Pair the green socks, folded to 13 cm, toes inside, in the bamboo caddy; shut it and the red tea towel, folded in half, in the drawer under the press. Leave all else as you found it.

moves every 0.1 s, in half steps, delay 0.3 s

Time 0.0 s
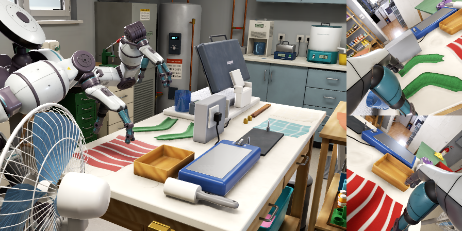C516 R452601550501600500588500453119t521486652i530630654m506630655e350581483 L478582675500600500412500547119t521514652i530370654m506370654e432596777

hold
R500496500e504510503 L500494500e497490504
R500482502e511522508 L500482500e493472509
R500466502e516524515 L498468502e490456511
R498454500e515516519 L498456502e493452505
R498446500e517506519 L500444500e500450500
R500448500498500500500e515496519 L500446500e503454496
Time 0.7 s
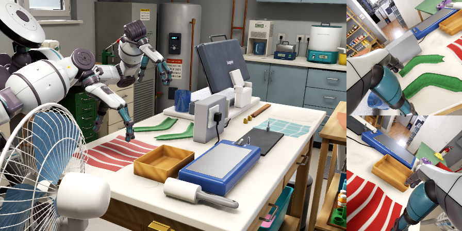C516 R452598550501600500588500453119t521486652i530630654m506630655e351583484 L478579675500600500412500547119t521514652i530370654m506370654e431593777

R502454500e512490516 L500452500e500458498
R502458500e508484513 L500458498e498460500
R500456500e508484513 L500456500498500498500e498460500
R500460500e506484513 L500462500e498464502
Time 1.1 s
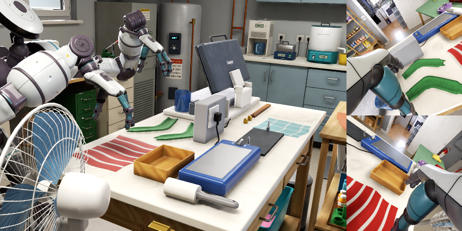C516 R452587549501600500588499453119t521486652i530630654m506630655e355584488 L478568675500600500412500547119t521514652i530370654m506370654e431583777

R500462502e506486513 L500462500500500500500e498464500
R500462500e506486515 L502460500e500460498
R500460500e509490518 L502458500e500458498
R502466500e509496520 L500466498e498462500
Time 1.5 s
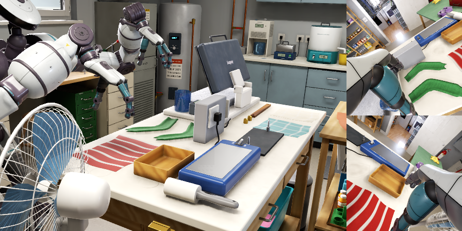C516 R452579549501600500588499453119t521486652i530630654m506630655e356581491 L478560675501600500412501547119t521514652i530370654m506370654e431575777

R502480500e505504521 L500478498e491464507
R502496500e505516519
Re504516511 L500502500
R500504500500500502500
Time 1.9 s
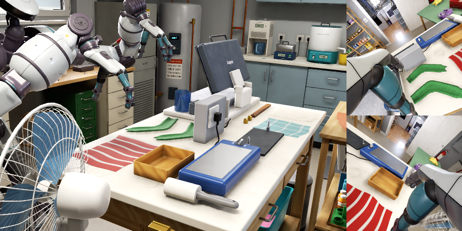C516 R452570550501600500588499453119t521486652i530630654m506630655e358579495 L478551675500600500412500547119t521514652i530370654m506370654e431566777

L502498500500500500500
hold
hold
B498503500
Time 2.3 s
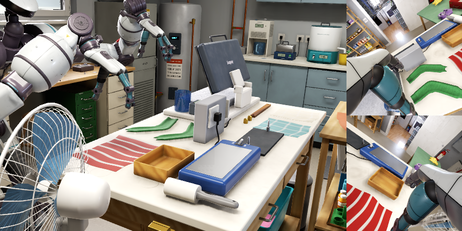C516 R452571550500600500588500453119t521486652i530630654m506630655e359581497 L478551675500600500412500547119t521514652i530370654m506370654e429564778

B496507500
B493512500
B490517500
B488522500
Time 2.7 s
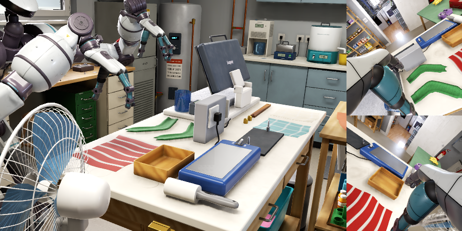C516 R452571550500600500588500453119t521486652i530630654m506630655e359581498 L478551675500600500412500547119t521514652i530370654m506370654e429564778

B486526500
B484530500
L500500502 B482533500
B480535500
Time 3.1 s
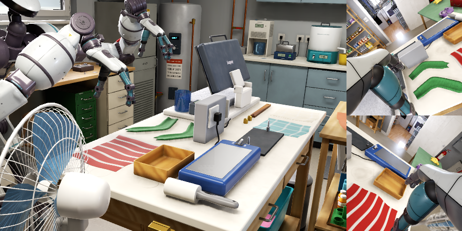C516 R452571557500600500588500453119t521486652i530630654m506630655e359581505 L478551683500600500412500547119t521514652i530370654m506370654e429564785

B479536500
B479537500
B478538500
B478538500
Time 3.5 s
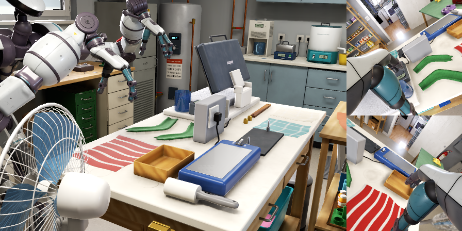C516 R452571575500600500588500453119t521486652i530630654m506630655e358581521 L478551701500600500412500547119t521514652i530370654m506370654e429564801

B479538500
B480536500
B481534500
B483531500
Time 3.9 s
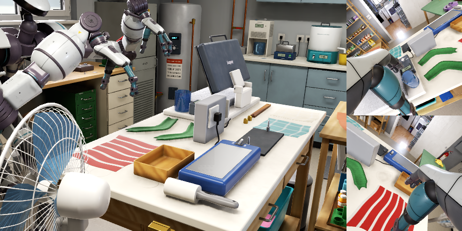C516 R451571594500600500588500453119t521486652i530630654m506630655e358581539 L477551719500600500412500547119t521514652i530370654m506370654e428564820

B485528500
B486524500
B488520500
B491515500
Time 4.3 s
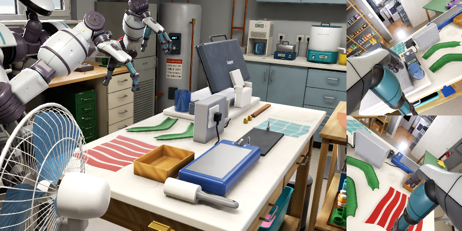C516 R451571610500600500588500453119t521486652i530630654m506630655e357581556 L477551736500600500412500547119t521514652i530370654m506370654e428564836

B494511500
hold
hold
hold
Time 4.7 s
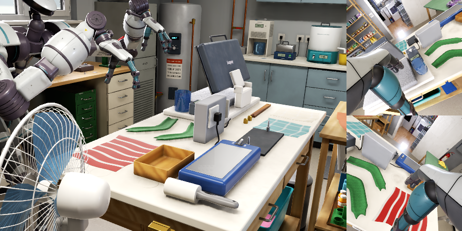C516 R450570619500600500588500453119t521486652i530630654m506630655e357581566 L476551744500600500412500547119t521514652i530370654m506370654e427564846

hold
hold
hold
hold
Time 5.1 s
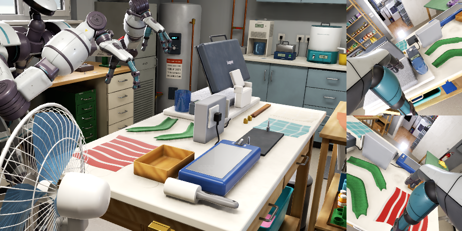C516 R450571619500600500588500453119t521486652i530630654m506630655e357581567 L476551745500600500412500547119t521514652i530370654m506370654e427564848

hold
hold
R506504499500494500500t500501501i500499501m500498500e495494495 L513510482500506500500t500499500i500501500m500502500
R514508500500488500500t500505501i500495501m500495500e489488490 L526520462500514500500t500495501i500505501m500505500
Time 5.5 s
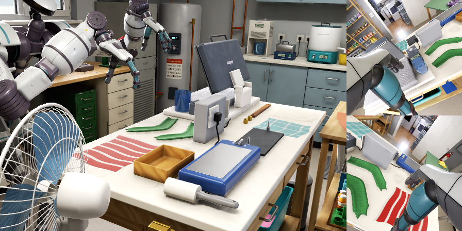C516 R450571620500600500588500453119t521486652i530630654m506630655e357581567 L476551746500600500412500547119t521514652i530370654m506370654e427564848

R525516498500482500500t500508501i500492501m500492500e484482485 L542532440500522500500t500492501i500508501m500508500
R531520497500478500500t500511501i500491500m500490500e486490488 L554538425500528500500t500490501i500510501m500510500
R533522497502474500500t500512501i500495499m500489500 L557542418500530500500t500489500i500510500m500511500
R533522499502472498500i500497498m500489500 L557542416500530500500t500489500i500510500m500511500
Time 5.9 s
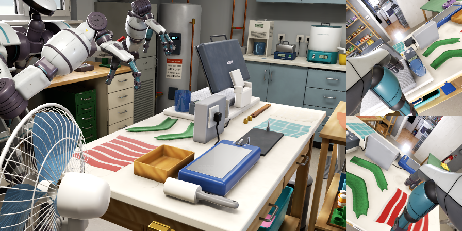C516 R452572620500600499591500458117t521489652i530624655m506627654e356580566 L480554740500600500415500553117t522510653i530374654m506373654e431567844

R533522499502472498500i500496499m500489500 L557542418500530498500t500489500i500510500m500511500
R533524497500472498500t500501498i500493499m500489500 L555542417498530498500t500490500i500510500m500511500
R535524497500472498500t500504499i500491500m500489500 L557542418498530500500t500489500i500511500m500511500
R535524497502472498500t500508500i500490500m500489500 L557542416498530500500t500489500i500510500m500511500
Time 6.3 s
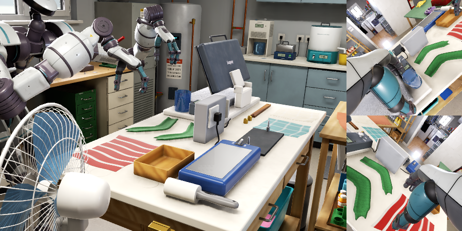C516 R459576620500600500597500476092t522503655i530616655m506613654e355579565 L492562723499600501429499570090t522497653i530387655m506387654e442576828

R536526500502470498500t500510500i500489500m500489500e508524513 L557544416498530498500t500490500i500511500m500511500
R536528500500470498500t500511500i500489500m500489500e512526516 L557544418498530498500t500491500i500511500m500511500
R538532500500472500500t500510500i500489500m500489500 L555548421500526498500t500491500i500511500m500511500
R541534496500474500500t500510500i500489500m500495500 L554554423498524498500t500491500i500506500m500505500
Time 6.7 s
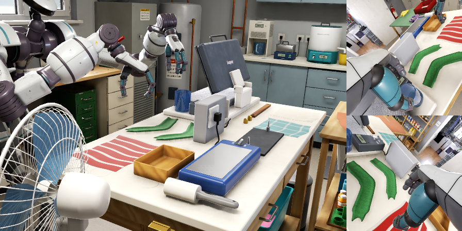C516 R466581619500600500600500497074t522508653i530605655m506600655e355582566 L504571705499600500447499585063t522484653i530400655m506400655e450583811

R543542498502472498500t500510500i500495500m500495500 L552560427498518498500t500497500i500505500m500505500
R547550499502472498500t500510500i500495500 L549568431498512498500t500496499i500506499m500503499
R549560497500476498500t500501500 L544576436500508498500t500501500i500502500m500501500
R547564499500482498500t501509498i500489498m500495499 L542582440t500498500m500501500
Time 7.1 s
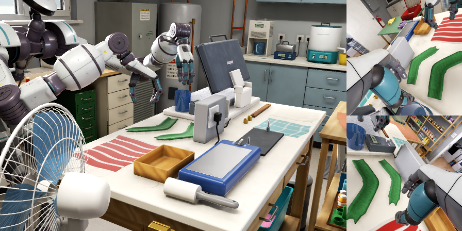C516 R475588619499600499598501518049t522520654i530591655m506589655e358586570 L515581688499600500464499593041t522473653i530412655m506411655e455587794

R541564498500488500500t500501500i500498500m499500500 L539582445t500494499i500503499m500502500
R535558499500494500500t500503500i500499500m500499500 L536578449t500499500i500499500m500501500
R524544500t500509498i500496499m500498499 L528564460t500499500
R514532500t499501500i500502500m500501500 L520546473
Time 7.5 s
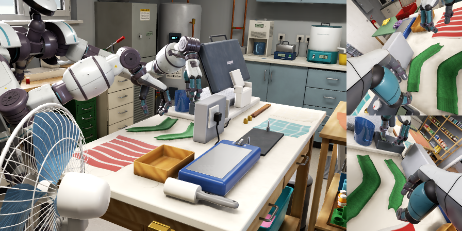C516 R485601618499600500594500534035t522529653i530583654m506584654e362590574 L525597674499600501469499595038t522472653i530415655m506414654e457591781

R506514501 L510522487m500499500
R502504500m500503501
hold
Rt500499500
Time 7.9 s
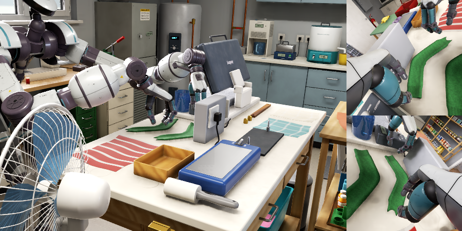C516 R490609618499600500594501535030t522533652i530583654m506584654e365594578 L530609666500600501469499595035t522470653i530414655m506415654e457595772

hold
hold
R500522502 L500522500
R499544504 L500542498
R499554504 L500554498
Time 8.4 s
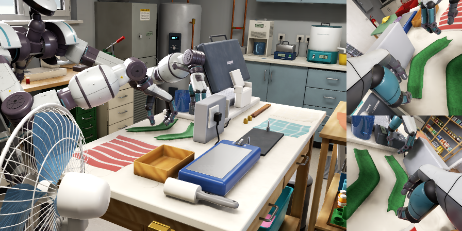C516 R490609618500600500594500535036t521530653i530586654m506586655e365594578 L530609666500600500468500595036t522470653i530414655m506414654e457596772

R502546502 L500548498
R500540502 L498540498
R500532502 L498530498
R500526500e492506499 L500526500
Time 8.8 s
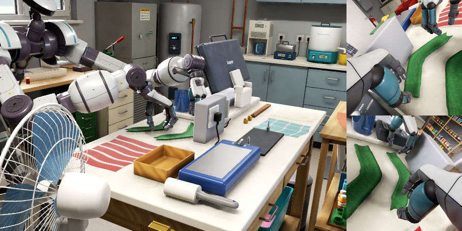C516 R490616619500600500594500535036t521530653i530586654m506586655e363598579 L530616666500600500468500595036t522470653i530414655m506414654e455599772

R500524500 L500526502
R500514500 L500516500
hold
hold
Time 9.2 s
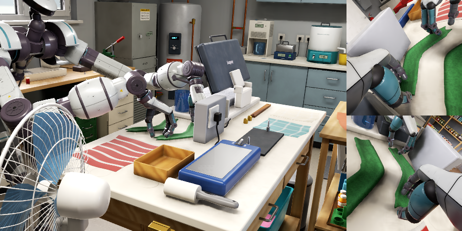C516 R490624619499600500594500535036t521530653i530586654m506586655e362601579 L530624666500600500468500595036t522470653i530414655m506414654e454602772

hold
R504508501t500503500i500498500m500497500 L503508496t500498500i500504500m500503500
R506506501t500505500i500496500m500495500 L503506494t500496500i500506500m500504500
R510506502 L503506492m500504500
R510508502t500504500i500497500m500495500 L503506490t500497500i500506500m500505500
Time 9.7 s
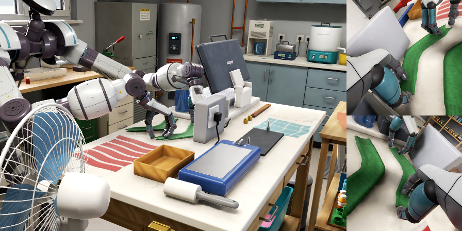C516 R490625619500600500594500535036t521530653i530586654m506586654e361601579 L530624666501600500468500595036t522470653i530414655m506414654e453603773

R510508502t500503500i500497500m500495500 L504506488t500497500i500506500m500504500
R508506499t500503500i500497500m500496500 L504508488i500506500m500504500
R508506499t500503500m500496500 L504508488t500497500i500506499m500505500
R509506497t500504500i500497500m500496500 L504510488t500497500i500506499
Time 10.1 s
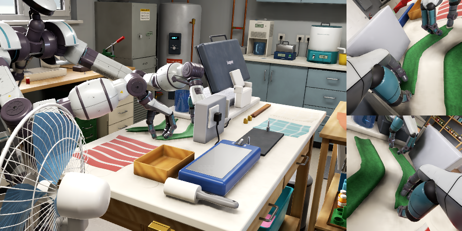C516 R491625620500600500594500535026t521535653i529582654m506581654e362601580 L530624666501600500468500595027t522466653i530420655m506418654e453602772

R510506498t500504500m500496500 L504510486t499496500i500505500m500505500
R510508500t500504500i500498501m500496500 L504510486t499496500m500505500
R512508500t500504500i501497501m500495500 L504512486t500496500i500504500m500505500
R512506498t500504500 L504512486t500496500i500505500m500505500
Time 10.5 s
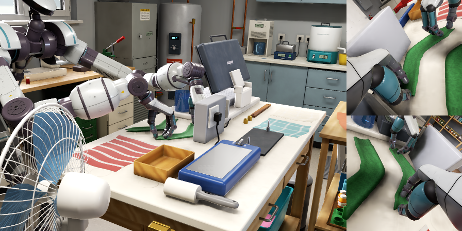C516 R491625621500600500594500535018t521538653i529578654m506575654e363601581 L531624665501600500468500595017t522463653i530428654m506424654e454602771

R510508498t500504500i500496500m500495500 L504514486t500496500i500505500m500505500
R510508498t500504500i500495500m500495500 L502514484t500496500i500505500m500505500
Rt500504500i500495500m500495500 Lt500496500i500505499m500505500
Rt500504500i500495500m500495500 Lt500496500m500505500
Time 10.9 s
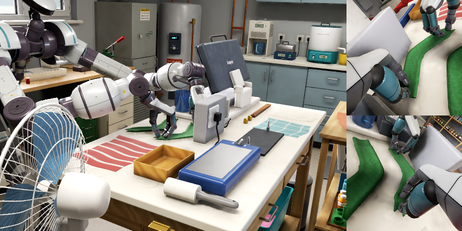C516 R493624621500600500594500535009t522543653i530574655m506570654e365600581 L531624664501600500468500595007t521458653i530433655m506430654e454602769

Rt500504500i500495500m500495500 L502514490t500496500m500505500
Rt500504500i500495500m500496500 Lt500495500
Rt499505500i500495500 Lt500495500
Rt499505500i500494499 Lt500494500
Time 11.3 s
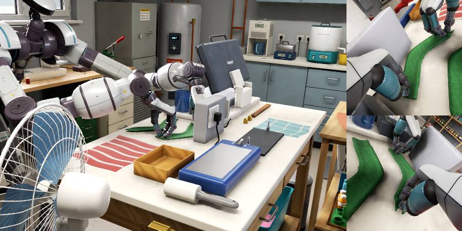C516 R493624622500600500594500535000t522547653i530568655m506564654e365600582 L532623663501600500468500595000t521454653i530438654m506436655e454602769

Rt500505500i500496499 Lt500493500
R507502495t501513495i499490496m501495497 L500510490t500495499i500502500
R503484496t503525490i499483493m501492496 L497494491t502484494i499510496m500505497e504490503
R498462500t504532486i498479491m501490495 L495474493t503474489i499519492m500508495e507484505
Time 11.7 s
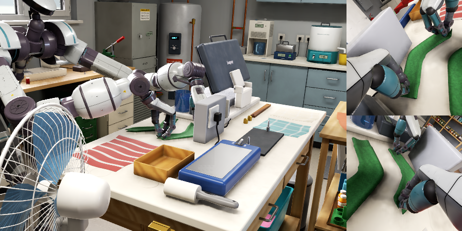C516 R493624621500600500594500535000t521550654i530564655m506561655e365600582 L532623663501600500468500595000t521452654i530437655m506439655e454602769

R493444503 L494452501t504469486i499523490m501510494e509478507
R484434514t505532486 L486440510
R470434524500502500500 L479438517498502500500m501508496
R457452530500504500500 L469450518500506502500t501502500i501501500m499495502
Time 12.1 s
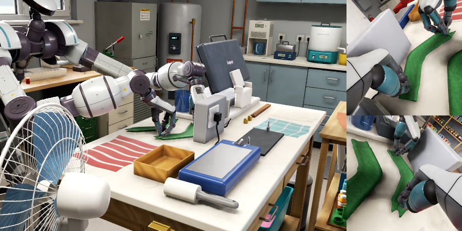C516 R493621620500600500594500535000t520551654i532559654m506559653e365598581 L531622661500600501469500595000t521448653i530436655m506440654e455600769

R446478534500506500500t501500500i498505501m500506501 L458468524500508502500t501502500i502498500m499494502
R437496539500506502500 L449484529500510500500t501502500m500493502
R432506546500508502500 L442500534500512502500i501498500
R434510545500508500500t502502499e466518485 L444508534500512502500t501498499i501497500m500499500
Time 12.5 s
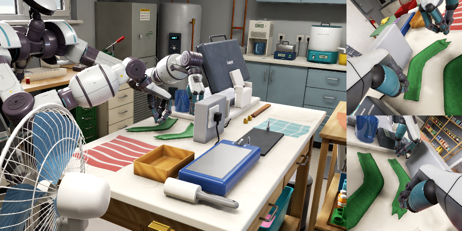C516 R489609624500600500594500534000t520551654i532559654m506558654e364595578 L528611664501600500469500595000t520447653i528436655m506442653e456596772

R448512537502506500500e472514488 L455512530502510502500i501497500
R464508525502504502500 L469510519502508502500t501497499i500498500m500501499
R482504511t502503499 L485506508t501496499i500498500
Ri501503500
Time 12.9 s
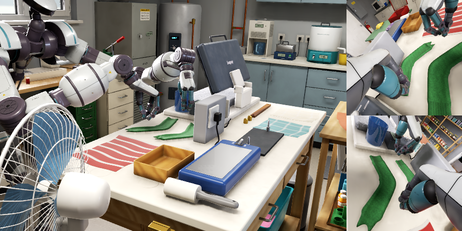C516 R474608634501600499596499528000t519549654i530562654m506564655e357599575 L515608671501600499478501597000t520452654i530438655m505435655e453600782

Ri501503500 Lm500501500
hold
hold
Li501497500
